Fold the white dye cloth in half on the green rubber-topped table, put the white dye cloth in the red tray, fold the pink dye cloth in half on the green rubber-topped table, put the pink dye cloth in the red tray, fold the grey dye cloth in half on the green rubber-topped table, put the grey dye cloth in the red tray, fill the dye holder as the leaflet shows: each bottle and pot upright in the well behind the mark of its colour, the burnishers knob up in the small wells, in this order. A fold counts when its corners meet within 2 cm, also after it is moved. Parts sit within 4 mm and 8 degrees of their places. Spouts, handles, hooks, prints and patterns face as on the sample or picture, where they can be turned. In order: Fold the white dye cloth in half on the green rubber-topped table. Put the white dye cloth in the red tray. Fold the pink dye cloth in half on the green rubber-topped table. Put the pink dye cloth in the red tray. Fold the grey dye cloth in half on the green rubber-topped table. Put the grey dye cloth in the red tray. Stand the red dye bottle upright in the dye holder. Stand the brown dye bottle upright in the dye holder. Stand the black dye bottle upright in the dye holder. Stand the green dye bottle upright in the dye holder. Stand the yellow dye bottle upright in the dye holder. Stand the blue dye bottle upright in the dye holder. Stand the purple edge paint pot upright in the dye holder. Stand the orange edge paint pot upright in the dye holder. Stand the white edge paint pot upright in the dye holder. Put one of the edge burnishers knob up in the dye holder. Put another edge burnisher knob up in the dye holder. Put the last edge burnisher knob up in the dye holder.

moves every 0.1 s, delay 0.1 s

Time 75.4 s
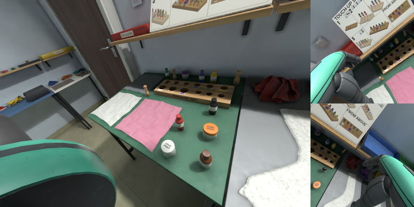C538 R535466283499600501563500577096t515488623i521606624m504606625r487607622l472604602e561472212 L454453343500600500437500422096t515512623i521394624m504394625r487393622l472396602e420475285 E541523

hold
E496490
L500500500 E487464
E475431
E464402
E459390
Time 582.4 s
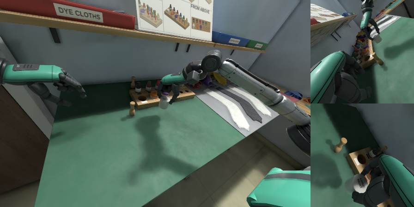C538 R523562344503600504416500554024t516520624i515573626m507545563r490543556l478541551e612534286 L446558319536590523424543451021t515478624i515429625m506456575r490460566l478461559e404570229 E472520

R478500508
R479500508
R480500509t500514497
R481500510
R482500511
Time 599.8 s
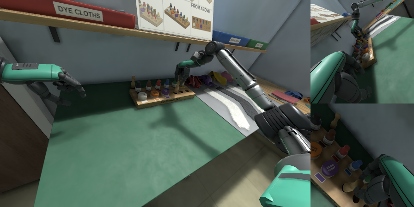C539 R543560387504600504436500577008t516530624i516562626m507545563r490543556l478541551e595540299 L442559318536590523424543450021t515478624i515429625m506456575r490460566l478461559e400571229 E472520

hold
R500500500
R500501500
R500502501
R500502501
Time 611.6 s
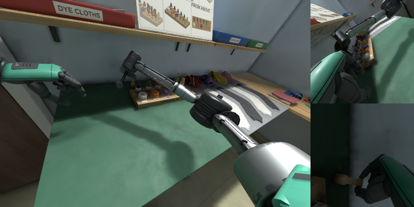C539 R476571397539568562416500554006t515532624i516564625m507543571r490540562l479539556e549548313 L442559318536590523424543451021t515478624i515429625m506456575r490460566l478461559e400571229 E472520

Rm500500497r500500497l500500498
hold
Rm500500497r500501497l500500498
hold
R500498498m500500497r500501498l500501498
R499495496
R498491494500498500500
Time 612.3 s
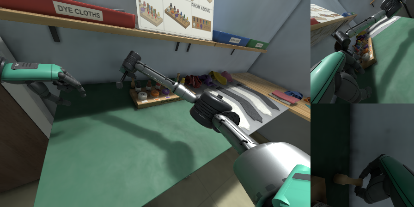C539 R476571397540568562416500554006t515532624i516564625m507544565r490541557l479540552e549547313 L442559318536590523424543451021t515478624i515429625m506456575r490460566l478461559e400571229 E472520

R497488491500497500500m500501499r499501499l500501499
R496486486500497500500
R494485483500496500500
R492486480500496500500m500501499r500502499l500501499
R493488479500496500500
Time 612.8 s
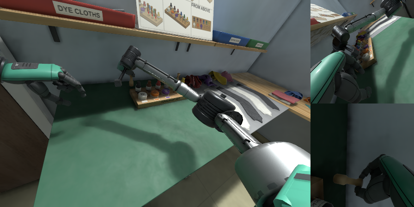C539 R473565392536568564413500550007t515532624i516564625m507544563r490542556l478541551e551546313 L442559318536590523424543451021t515478624i515429625m506456575r490460566l478461559e400571229 E472520

R494489478499495500500e506495500
R496490478499496499500e507495500
R500490479e508497500
R503493479500499500500e509499500
R506491478500500500500
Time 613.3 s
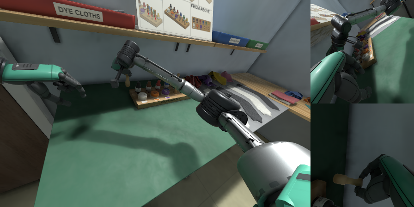C539 R470560381532568566410501544007t515532624i516564625m507545563r490543556l478542550e554545314 L442559318536590523424543450021t515478624i515429625m506456575r490460566l478461559e400572229 E472520

R508491477500501500500
R508492477500502500500
R508494479500503500500
R509495481499503500500
R512494483499503500500
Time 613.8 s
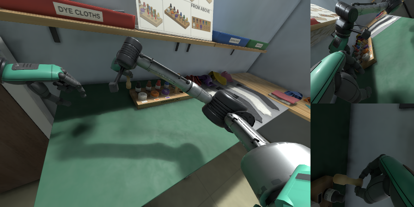C539 R474555368533568565411500546007t515532624i516564625m507545563r490543556l478542550e560545313 L442559318536590523424543451021t515478624i515429625m506456575r490460566l478461559e400572229 E472520

R516494486500504500500t502510497i501488496
R519494489500504499500
R523495492500505499500
R525495494500505500500
R527496496500504500500
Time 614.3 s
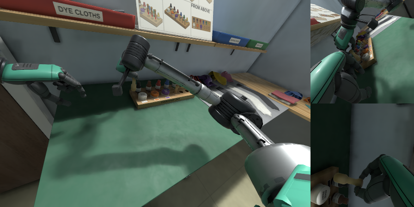C539 R483553362538568563414500551007t516531624i515563625m507545562r490543556l478542550e566544312 L442559318536590523424543451021t515478624i515429625m506456575r490460566l478461559e400572229 E472520

R527496498499504500500
R525498499499505500500
R524499501500505500500e518495495
R523499502500504499500
R523499502500504499500
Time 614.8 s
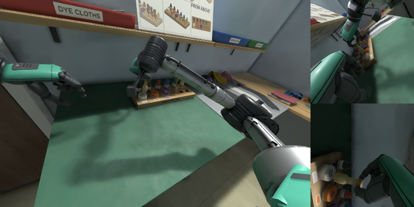C539 R497552361542568560418500558008t516531624i515563625m507545562r490543556l478542550e576543309 L442559318536590523424543451021t515478624i515429625m506456575r490460566l478461559e400572229 E472520

R522499502500504500500
R523500503500505500500
R524500504500504500500
R524500505500504500500
R524499506500504500500
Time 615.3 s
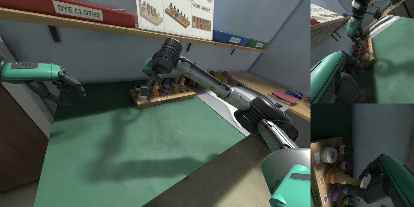C539 R511551362547568556423500564008t516531624i515563625m507545562r490543556l478542550e587541304 L442559318536590523424543451021t515478624i515429625m506456575r490460566l478461559e400571229 E472520

R524499506500504500500
R524500506500504500500
R523500507500505500500
R523500508500505500500
R523500508500504500500
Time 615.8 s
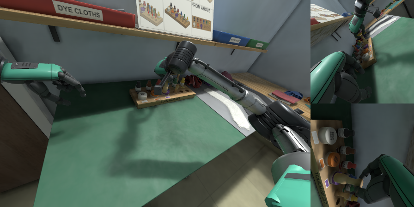C539 R523551366551568552429500570008t516531624i515563625m507545562r490543556l478542550e594540300 L442559318536590523424543451021t515478624i515429625m506456575r490460566l478461559e400571229 E472520

R522500509500504499500t500511497i502490497
R522500510500504500500
R522501510500503500500
R522502510500503500500
R522503511500503500500
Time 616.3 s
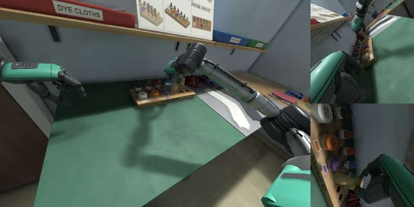C539 R535552370555568549433500575008t516531624i516563625m507545562r490543556l478542550e600539295 L442559318536590523424543451021t515478624i515429625m506456575r490460566l478461559e400571229 E472520

R523503512500503500500
R523503512500503500500
R521504511500503500500
R520505510500503500500
R519505510500503500500
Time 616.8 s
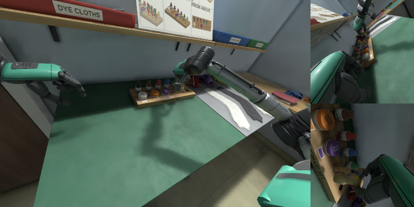C539 R547554376557568545438500578007t516531624i516563625m507545562r490543556l478542550e604537291 L442559318536590523424543451021t515478624i515429625m506456575r490460566l478461559e400571229 E472520

R517505511501503500500
R514506514501503500500e501497499
R511507519500502500500
R506506522500502500500
R500507520
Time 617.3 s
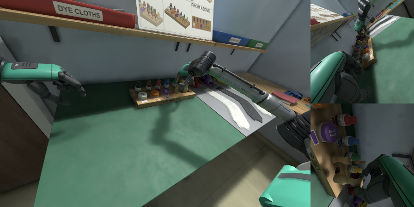C539 R554557383559568543442500581007t516531624i516563625m507545562r490543556l478542550e604537290 L442559318536590523424543451021t515478624i515429625m506456575r490460566l478461559e400571229 E472520

R497505516501501500500
R496503511
R496503508
R497502505500500500500
R499501503
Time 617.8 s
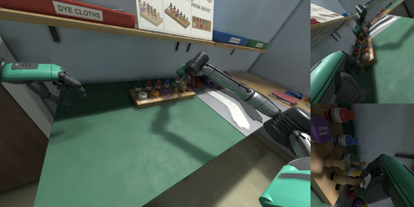C539 R553560391560568542443500582007t516531624i516563625m507545562r490543556l478542550e599540295 L442559318536590523424543451021t515478624i515429625m506456575r490460566l478461559e400571229 E472520

hold
R500499500
hold
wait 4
R501501500
R501502500501500501500
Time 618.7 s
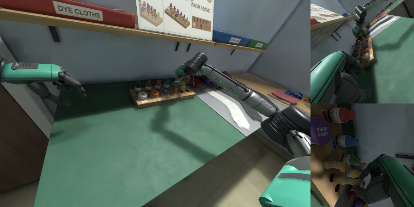C539 R553561392560568542443500582007t516531624i516563625m507545562r490543556l478542550e599540295 L442559318536590523424543451021t515478624i515429625m506456575r490460566l478461559e400571229 E472520

R501503499
R501504499
R501505499
R500505500
R500505500
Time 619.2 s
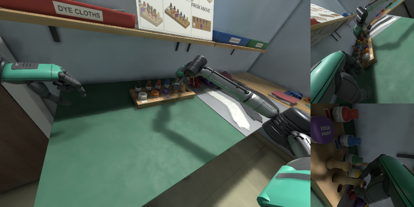C539 R554563392560568542443499582007t516531624i516563625m507545562r490543556l478542550e600540295 L442559318536590523424543451021t515478624i515429625m506456575r490460566l478461559e400571229 E472520

R500505500
R500505499
R500505499
R500505500
R500505500
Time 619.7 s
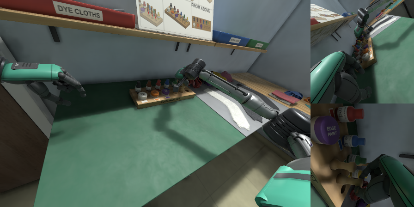C539 R554566392559568542443499582007t516531624i516563625m507545562r490543556l478542550e600541294 L442559318536590523424543451021t515478624i515429625m506456575r490460566l478461559e400571229 E472520

R500505500t502511497
R500505499
R500504499
R500503500
hold
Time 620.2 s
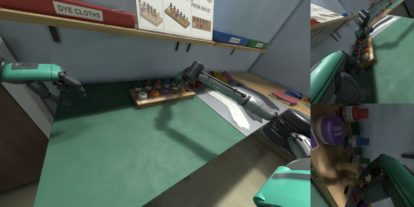C539 R554568392560568543443498582008t516531624i516563625m507545562r490543556l478542550e600541294 L442559318536590523424543451021t515478624i515429625m506456575r490460566l478461559e400571229 E472520

R500502500
hold
R500500500
hold
hold
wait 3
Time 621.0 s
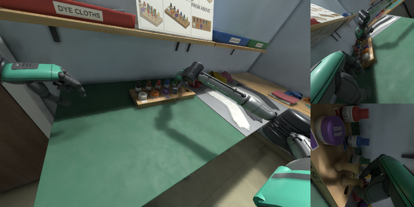C539 R554568392560568542443499582008t516531624i516563625m507545562r490543556l478542550e600541294 L442559318536590523424543451021t515478624i515429625m506456575r490460566l478461559e400571229 E472520

Rt502510497i501490497
Rt501505499i500496499
Rt500499500i500501500
hold
Rt500498500i500501500
Rt500498500i500502500
Rt500496500i500504500
Rt500492500i500507500m500499505r500498504l501498504
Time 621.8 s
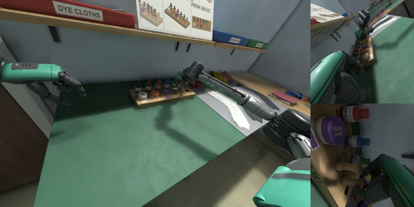C539 R554569392560568542443499582011t515529624i516565625m507545562r490543556l478542550e600541294 L442559318536590523424543451021t515478624i515429625m506456575r490460566l478461559e400571229 E472520

Ri500505500m500498507l500499503
Rm500499508r500498507l501498506
Rm499500506r500500504l500499502
Rm499500505r500500503l501498503
Rr500500502l501499503
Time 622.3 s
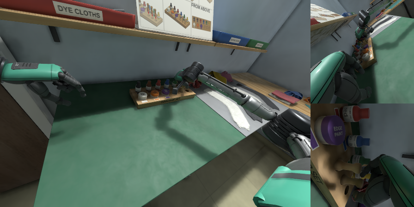C539 R554569392560568542443499582021t515521624i516572625m506544572r490541562l478540556e600541294 L442559318536590523424543451021t515478624i515429625m506456575r490460566l478461559e400571229 E472520

Rm500500502r500500502
Ri499500500r500500502
Rr500500502l500500501
R500499499
R500497499r500499501
R500495500
R500492500
